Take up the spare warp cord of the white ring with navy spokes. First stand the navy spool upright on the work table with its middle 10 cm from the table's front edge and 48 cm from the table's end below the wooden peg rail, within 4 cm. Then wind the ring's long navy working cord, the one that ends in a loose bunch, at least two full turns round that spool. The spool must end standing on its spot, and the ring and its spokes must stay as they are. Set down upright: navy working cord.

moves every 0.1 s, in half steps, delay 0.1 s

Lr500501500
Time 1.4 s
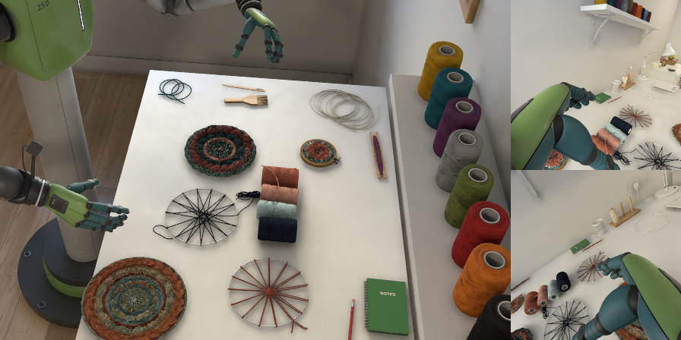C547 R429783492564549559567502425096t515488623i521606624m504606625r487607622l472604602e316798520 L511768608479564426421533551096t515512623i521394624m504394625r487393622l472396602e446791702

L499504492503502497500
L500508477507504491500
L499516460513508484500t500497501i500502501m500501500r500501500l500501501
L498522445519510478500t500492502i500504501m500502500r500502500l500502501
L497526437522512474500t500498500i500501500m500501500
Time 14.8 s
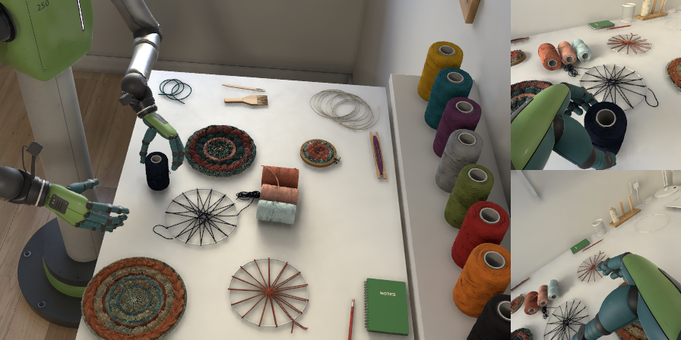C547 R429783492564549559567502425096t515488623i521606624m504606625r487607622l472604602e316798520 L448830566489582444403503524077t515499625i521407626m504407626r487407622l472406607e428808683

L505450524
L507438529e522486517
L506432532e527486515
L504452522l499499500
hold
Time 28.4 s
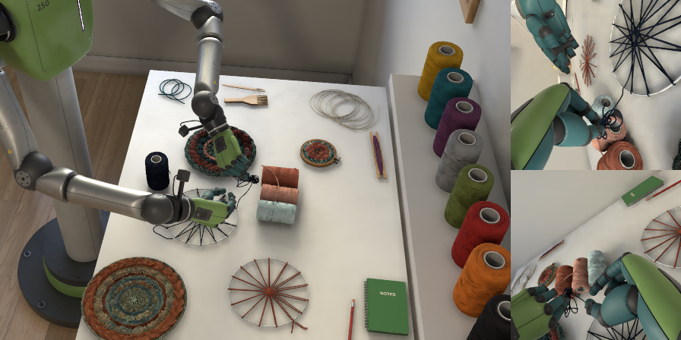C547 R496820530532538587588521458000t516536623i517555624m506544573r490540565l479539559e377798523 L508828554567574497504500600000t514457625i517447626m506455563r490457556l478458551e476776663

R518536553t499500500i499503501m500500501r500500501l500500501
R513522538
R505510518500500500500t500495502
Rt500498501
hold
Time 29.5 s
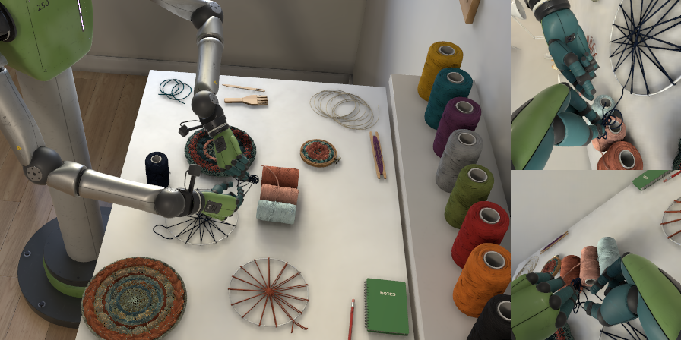C547 R500828543531538587589522459004t515533625i516560626m506543574r490540566l478539560e381799529 L508828554567575497504500600000t514457625i517447626m506455563r490457556l478458551e476776663

R505510524
R506508521
R505508518
R505508518
R503506514
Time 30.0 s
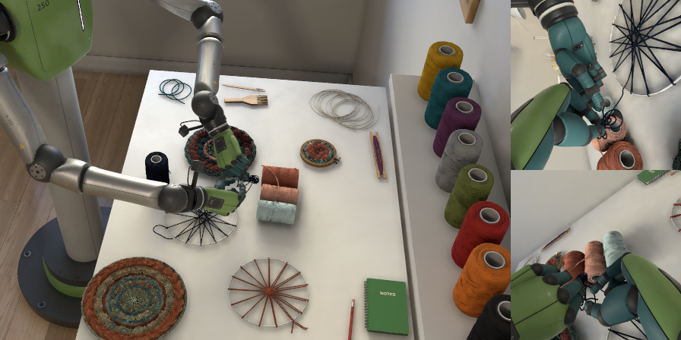C547 R501830548531538587589522459004t515533625i516560626m506543574r490540566l478539560e382800532 L508828554567575497504500600000t514457625i517447626m506455563r490457556l478458551e476776663

hold
R500502500
hold
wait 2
R500502500t500502500i500498500
Rt500506500i501494500
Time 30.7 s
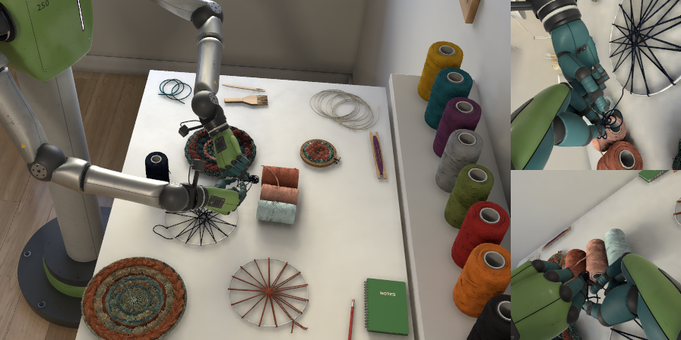C547 R502831549531538587589522459004t515533625i516560626m506543574r490540566l478539560e382800533 L508828554567575497504500600000t514457625i517447626m506455563r490457556l478458551e476776663

R500502500
Rt500506500i501494500
Rt500505500i500495500
Rt500505500i501494499
Rt500507500i501493498
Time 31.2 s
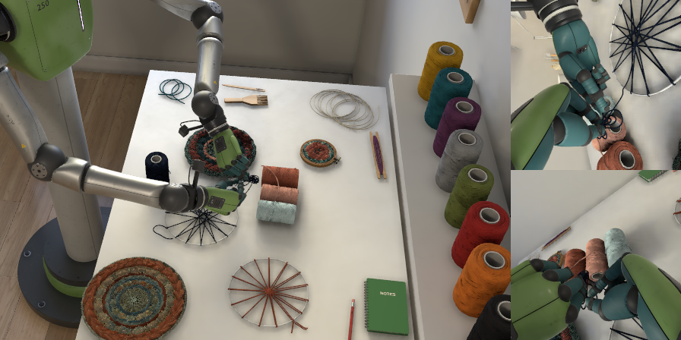C547 R502831549531538587589522459000t515539625i516554626m506543574r490540566l478539560e382800533 L508828554567575497504500600000t514457625i517447626m506455563r490457556l478458551e476776663

hold
Ri500498500
Rt501512496i501490496m500500499r500500499l501500499
Rt502519493i503484493m500500497r500500497l501500497
Rt503523491i504479491
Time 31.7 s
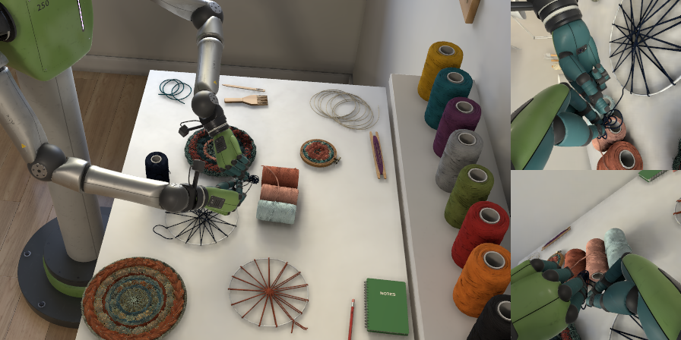C547 R502831549531538587589522459000t514541626i517551625m506543574r490540566l478539560e382800533 L508828554567575497504500600000t514457625i517447626m506455563r490457556l478458551e476776663

Rt504525491m500500497r500500497l501500497
Rm500500497r500500497l501501497
Rm500500497r500500497
Rm500500497r500500497l500500498
Rm500500497r500500497l500500498
Rm500500497l500500498
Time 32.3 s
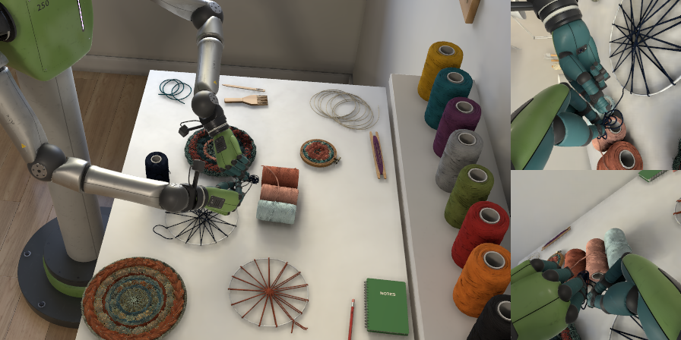C547 R502831549531538587589522459000t512541626i517548624m506543568r490540560l479539554e382800533 L508828554567575497504500600000t514457625i517447626m506455563r490457556l478458551e476776663

Rm500500497r500501498l500501498
Rm500500497r500501498
Rm500501498l500501499
Rm500501498r500501499l500501499
Rl500501499
Rm500501499r499501499l500501499
Rr499501499
Rr499501499
Rr500502499
hold
Rr500501500
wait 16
Lt502483494i503519492
Lt502492497i502510496m500501503r500502502l500501501
Lt501504499i500499499m500500506r500502506l501502505
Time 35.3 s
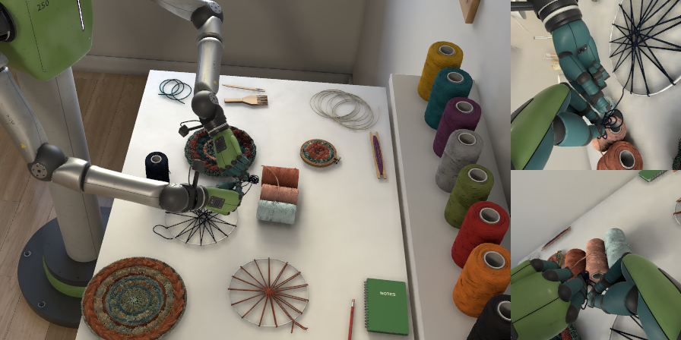C547 R502831549531538587589522459000t512541626i517548625m506545563r490543556l478542551e382800533 L508828554567575497504500600000t515457625i517447626m506455563r490457556l478458551e476776663

Lt500509499i498493499m500502509
Lt500509499i498492499m500501508r500501505l500501504
Lt500508500i498492500m500500505
Lt500503500i499497500m500500502r500500502l500500502
Lm500500501r500500502
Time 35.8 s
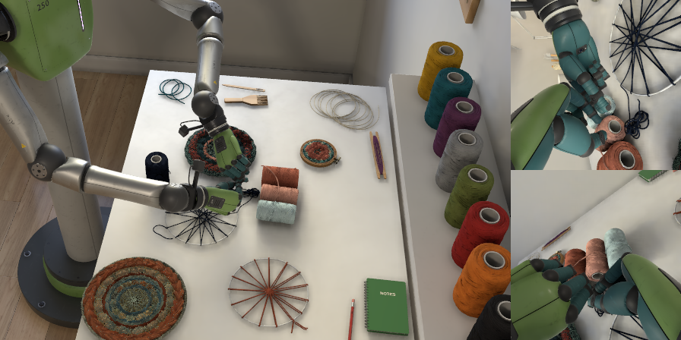C547 R502831549531538587589522459000t512541626i517548625m506545563r490543556l478542551e382800533 L508828554567575497504500600005t515467624i515439625m506457574r490460563l478460556e476776663

L500498500t500503500i499497500r500500502
Rt503503499i499502501m500499502r500499501l501499501 L499492503r500500502l500500502
Rt503502499m500499506r500498505l501498504 L496486506
Rm500499508r500498507l501498506 L493480509i500498500
Rt503505498i501497499m500499507 L491470514l501501501
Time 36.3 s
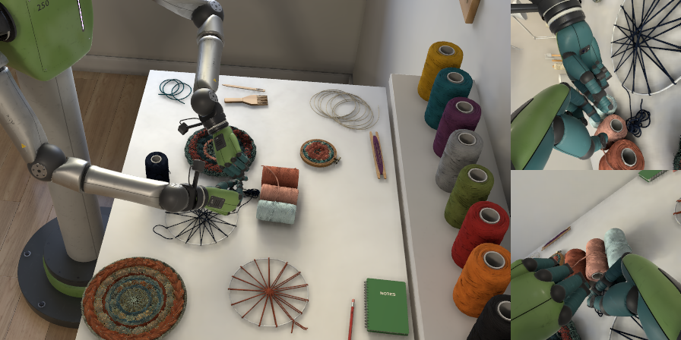C547 R502831549531538587589522459000t513540625i517552626m506544566r490542559l479540553e382800533 L507826555567575497504500600009t515471624i515436625m506457574r490460566l478460559e477776664

Rt503507498i501495499 L486460525
Rt502507498m500500501 L483452532e511474534
Rt502506498m500500499r500500499 L480450538e513470538
Rt501504499i500499500r500499500 L483458532
Rt502502499i500501500m500500501r500499501l500500501 L491478516
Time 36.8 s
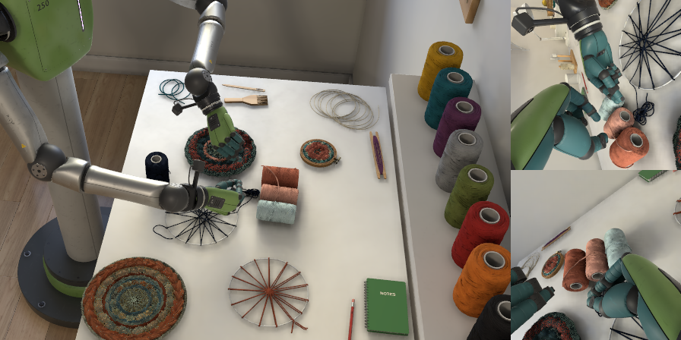C547 R502831549531538587589522459000t513540625i517550625m506543571r490541563l479540557e382800533 L502815563567574497504500600009t515471624i515436625m506457574r490460566l479461560e479770672

Rt502504499i500500499m500500502r500499502 L497494503
Rt502506498i501496499m500500501r500500501
Rm500500499r500501499l500500499
R498496494i501496499m500500498 L501506497t500497500i500503500
R492488479500504496500t501498499i499502500m500500499r500501500l501500500 L504518488i500502500
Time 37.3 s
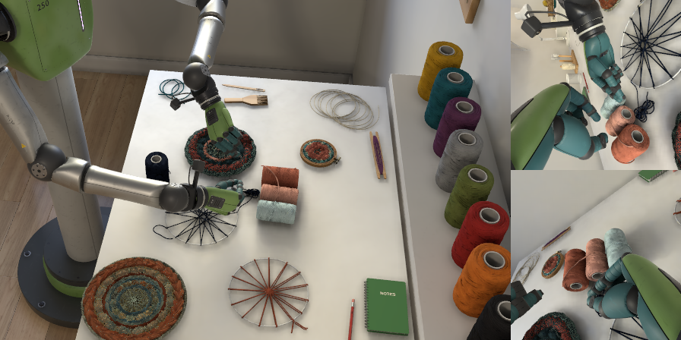C547 R502831549531538587589522459000t514541625i517552626m506543571r490541563l478540557e382800533 L502813564567574497504500600009t515471624i515436625m506457574r490460566l479461560e479769674

R483478462498508490500t501490500i499511501m500500502r500500502l500500502 L505534479t500499500i499499500
R475468441497510486500t501487500i498517501m500500504l501499502 L507548467500502500500i499500500
R472460427497512482500m500500503r500500502l500500502e455504468 L509558462t501494499i501506499m500500499r500500499l500500499
R471458425497512482500t500494500r500499501 L507562463t500498500i500503500m500499500r500500501l500499500
R471458425497512482500i499503499 L508560471t501496499i501503499m500500499r499500500l500500499
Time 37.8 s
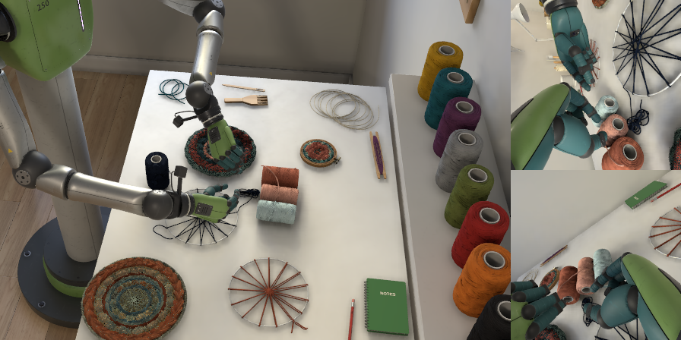C547 R496823535542535583587511451011t514528625i516565627m506543574r490541565l479539559e374802528 L504825556566575497505500600003t515466624i516440625m506457574r490460565l479461559e477774667

R471458425497512482500 L509558484t500502501i500498501m500500501r500500501l500500501
R475464437499512486500 L506546493t500498500i500502500m500501500r500500499l500501500
R487482466499506492500 L502524499t500494498i500506498m500500498r500500498l500500498
Rt500501500 Lt500501500i500499500m500499500r499500500l501500500
Lm500500501r500500501l500500501
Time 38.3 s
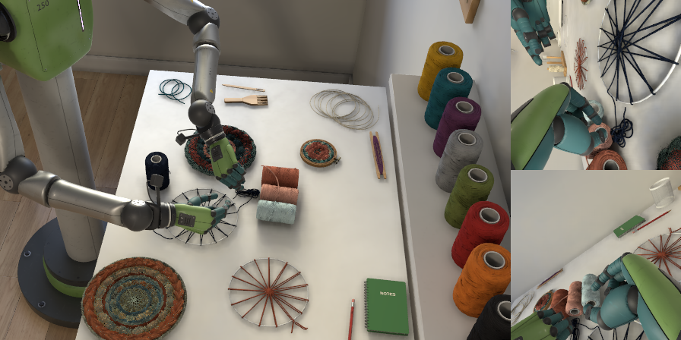C547 R491815520553531579583500444012t514527625i515566626m506543574r490540566l479539560e365803524 L505836553566575497505500600000t515462623i516444624m506457573r490460565l479461559e474780661

R500500500 Li499495502l500500501
L501502502500502500500
L504508505500510500500
L507516508500516500500
L508522510500522500500
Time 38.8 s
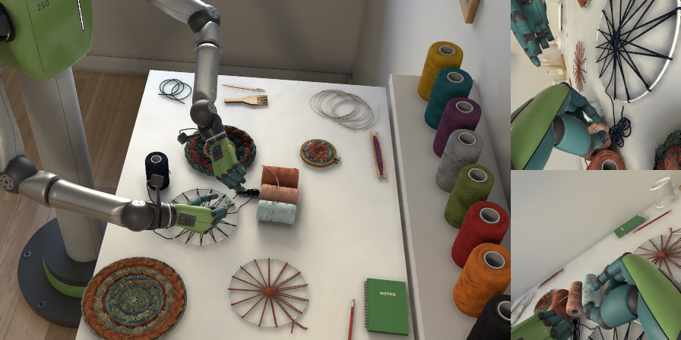C547 R491815520553531579583500444012t515528625i515566626m506543574r490540566l479539560e366803524 L506837554566574493510500599004t515467624i515439626m506457575r490460566l478461560e474779662

L507524508500522500500
L508522505500514500500
L507518502
L506514500
L506512498
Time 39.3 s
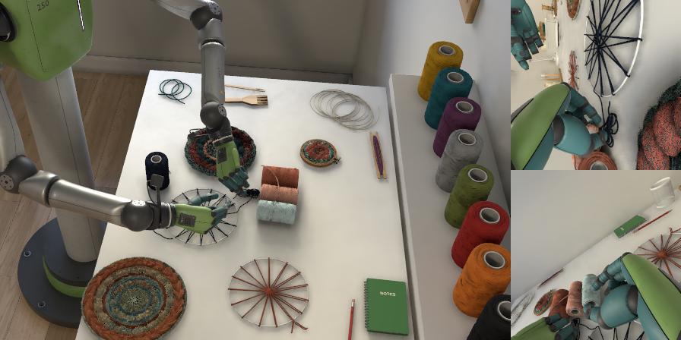C547 R491815520553531579583500444012t515528625i515566626m506543574r490540566l479539560e366803524 L508843555565574485522500597004t515467624i515439626m506457575r490460566l478461560e476777664

hold
hold
hold
Lt500496500i501506500
hold
Lt500496500i501507500
